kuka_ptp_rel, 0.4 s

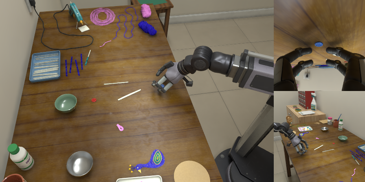R joints 76 5 5 0 -51 -90, 211 -625 771, 16 -61 -78, 97 25 0, 33, tips 18 -25 131, 18 24 131, -18 25 131, -18 -25 131. Torso joints 632. Camera 822 -301 1521, -52 -37 -77, -59 81 1

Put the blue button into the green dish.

PTP_REL {A1 0.17, A2 2.7, A3 2.7, A4 0.28, A5 -2.72, A6 -0.21}
GRIP(32.7)
